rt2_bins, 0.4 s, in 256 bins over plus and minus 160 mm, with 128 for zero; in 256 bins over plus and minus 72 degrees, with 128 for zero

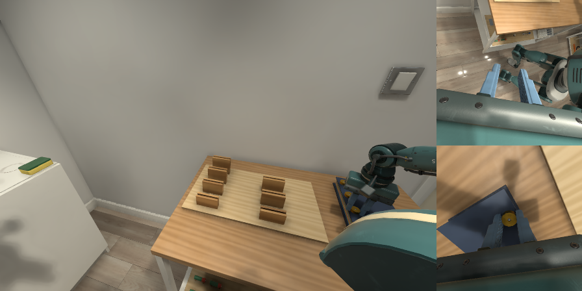R 214 -612 835, 0 0 -100, 91 41 0, 24. L 399 208 1132, -6 -56 -83, -91 -32 27, 32. Base. Head -28 30. Camera 109 -43 1281, 76 -41 -50, -48 -88 0

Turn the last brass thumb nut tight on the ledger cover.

0 128 128 128 128 128 61 210 128 128 128 128 128 128 180 128 128 128 128 128
